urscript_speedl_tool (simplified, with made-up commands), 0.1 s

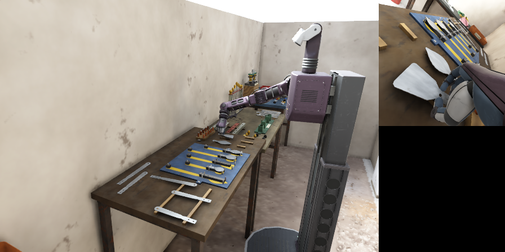R 234 617 1624, -2 100 -5, -34 -5 -94, 7, tips 14 25 90, 16 52 92, 5 37 56, -8 34 50, -18 33 46. Base. Camera 1462, 0 32 95, 100 -1 0

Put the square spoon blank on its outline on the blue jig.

speedl(in_tool([0.000, -0.003, -0.001, 0.00, 0.00, 0.00]), a=5)
rq_move(245)
set_thumb([0.000, 0.000, 0.000])
set_index([0.000, 0.000, 0.000])
set_middle([0.000, 0.000, 0.000])
set_ring([0.000, 0.000, 0.000])
set_little([0.000, 0.000, 0.000])
set_base([0.000, 0.000, 0.00])
